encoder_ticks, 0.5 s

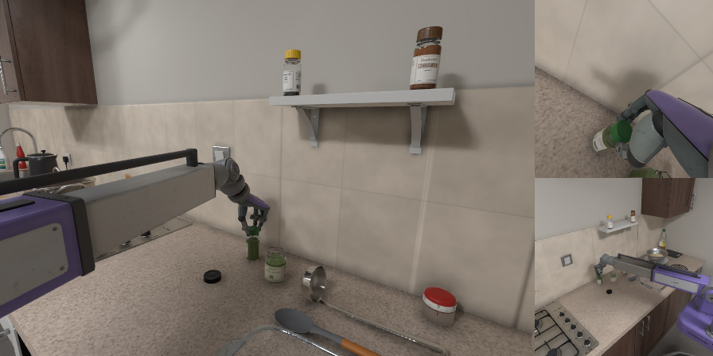R joints -14 90 276 -17 -56 29, 895 182 99, 1 0 -100, 99 -16 1, 29, tips 6 24 120, 24 66 123, 8 70 122, -8 28 65, -16 31 57. Torso joints 704. Camera 287 -304 436, 80 56 -22, 58 -82 1
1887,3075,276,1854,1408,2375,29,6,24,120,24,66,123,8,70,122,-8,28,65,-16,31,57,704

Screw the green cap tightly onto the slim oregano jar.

1875,3061,282,1799,1384,2480,14,19,61,104,21,45,116,5,48,114,-9,28,63,-16,31,58,702
